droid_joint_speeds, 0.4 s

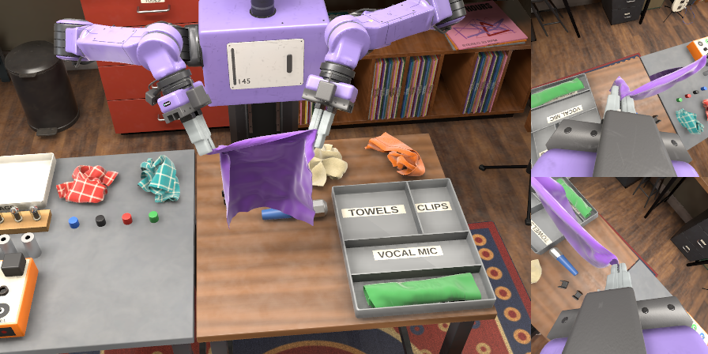R joints 132 48 78 94 -48 -82 11, 563 -151 337, 56 34 -76, 78 -54 32, 2. L joints 138 37 71 96 -54 -68 49, 562 68 332, 61 -35 -71, -50 -87 0, 6. Torso joints 616. Base. Camera 1461 -80 1177, -69 4 -72, 8 100 -2

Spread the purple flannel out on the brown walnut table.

[0.00, 0.00, 0.00, 0.00, 0.00, 0.00, 0.00, 0.97, 0.00, 0.00, 0.00, 0.00, 0.00, 0.00, 0.00, 0.95, 0.000, 0.000, 0.000, 0.000]
